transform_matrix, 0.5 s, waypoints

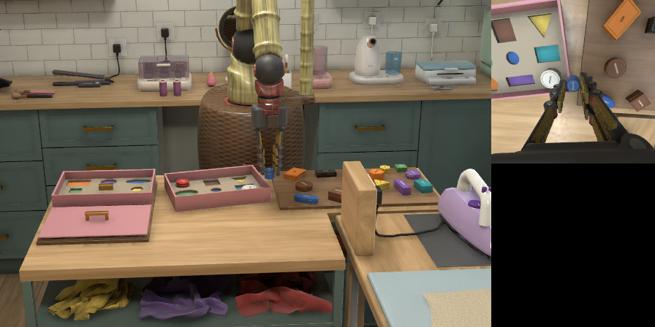R 537 49 91, 0 1 -100, -19 98 1, 26. Camera 2557 -10 829, -94 0 -34, 0 100 -1
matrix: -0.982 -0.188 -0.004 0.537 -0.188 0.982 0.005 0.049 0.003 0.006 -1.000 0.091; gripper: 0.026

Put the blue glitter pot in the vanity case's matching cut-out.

matrix: -0.970 -0.244 -0.009 0.519 -0.244 0.970 -0.002 -0.074 0.009 0.000 -1.000 0.088; gripper: 0.020
